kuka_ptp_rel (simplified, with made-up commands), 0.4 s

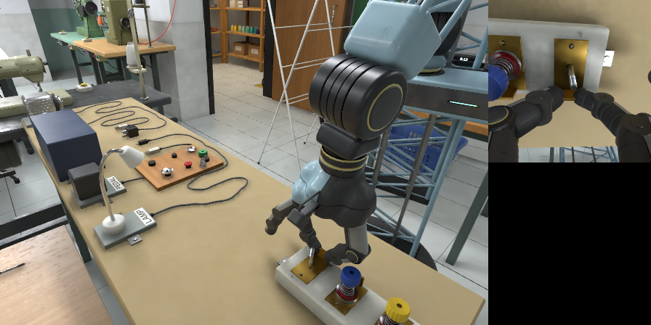R joints -29 44 -30 112 30 38 80, 642 42 59, -9 -5 -99, -17 -98 7, 9, tips 0 -18 174, 30 95 176, 0 14 177, -30 95 176. Torso joints 523. Camera 1019 171 438, -68 -55 -49, -63 78 0

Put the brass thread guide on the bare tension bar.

PTP_REL {A1 0.02, A2 0.04, A3 0.03, A4 0.00, A5 0.03, A6 -0.05, A7 -0.02}
GRIP(13.6)
SET_thumb({thumb_x 0.0, thumb_y -26.6, thumb_z 11.1})
SET_middle({middle_x 0.0, middle_y 40.0, middle_z 21.5})
